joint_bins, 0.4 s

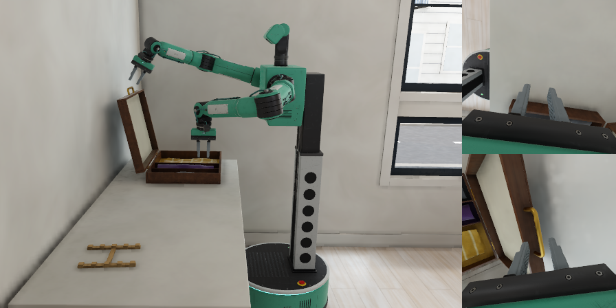R joints 105 6 -85 50 -103 82 -45, 830 -24 501, 50 1 -87, 87 -1 50, 34. L joints 81 77 -94 124 81 -80 -42, 446 376 202, 1 -1 -100, 100 0 1, 31. Torso joints 770. Base. Camera 368 2210 686, -3 -97 -25, -100 2 2

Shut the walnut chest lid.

121 122 126 114 126 119 121 76 128 128 128 128 128 128 128 72 128 128 128 128
